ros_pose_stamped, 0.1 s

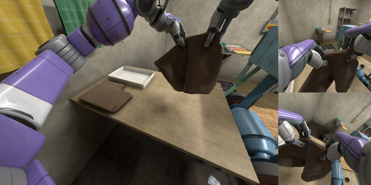R 650 32 361, 12 8 -99, 99 3 12, 3, tips 15 33 125, 22 52 126, 4 51 126, -13 49 123. L 654 113 348, 16 -61 -78, -98 -2 -18, 4, tips 16 -43 121, 21 -62 125, 5 -62 125, -12 -59 122. Base. Head 31 37. Camera 187 46 422, 68 42 -60, 52 -85 0
right_pose: {position: {x: 0.6497, y: 0.0316, z: 0.3611}, orientation: {x: 0.694, y: 0.716, z: 0.071, w: 0.013}}
right_gripper: {position: 0.0034}
right_thumb: {thumb_x: 0.0149, thumb_y: 0.0331, thumb_z: 0.1253}
right_index: {index_x: 0.0220, index_y: 0.0520, index_z: 0.1261}
right_middle: {middle_x: 0.0039, middle_y: 0.0512, middle_z: 0.1258}
right_ring: {ring_x: -0.0130, ring_y: 0.0487, ring_z: 0.1226}
left_pose: {position: {x: 0.6542, y: 0.1127, z: 0.3477}, orientation: {x: 0.652, y: -0.681, z: 0.290, w: 0.163}}
left_gripper: {position: 0.0041}
left_thumb: {thumb_x: 0.0165, thumb_y: -0.0432, thumb_z: 0.1211}
left_index: {index_x: 0.0206, index_y: -0.0623, index_z: 0.1248}
left_middle: {middle_x: 0.0047, middle_y: -0.0624, middle_z: 0.1248}
left_ring: {ring_x: -0.0123, ring_y: -0.0590, ring_z: 0.1217}
base: {forward: 0.0000, left: 0.0000, turn_left: 0.000}
head: {pan: 0.550, tilt: 0.649}

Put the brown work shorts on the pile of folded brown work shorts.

right_pose: {position: {x: 0.6485, y: 0.0183, z: 0.3637}, orientation: {x: 0.701, y: 0.711, z: 0.049, w: 0.031}}
right_gripper: {position: 0.0000}
right_thumb: {thumb_x: 0.0191, thumb_y: 0.0686, thumb_z: 0.1093}
right_index: {index_x: 0.0189, index_y: 0.0313, index_z: 0.1162}
right_middle: {middle_x: 0.0049, middle_y: 0.0402, middle_z: 0.1198}
right_ring: {ring_x: -0.0127, ring_y: 0.0471, ring_z: 0.1220}
left_pose: {position: {x: 0.6545, y: 0.0976, z: 0.3463}, orientation: {x: 0.640, y: -0.680, z: 0.305, w: 0.185}}
left_gripper: {position: 0.0000}
left_thumb: {thumb_x: 0.0181, thumb_y: -0.0634, thumb_z: 0.1110}
left_index: {index_x: 0.0201, index_y: -0.0461, index_z: 0.1186}
left_middle: {middle_x: 0.0042, middle_y: -0.0546, middle_z: 0.1219}
left_ring: {ring_x: -0.0121, ring_y: -0.0579, ring_z: 0.1214}
base: {forward: 0.0002, left: 0.0000, turn_left: 0.000}
head: {pan: 0.548, tilt: 0.649}
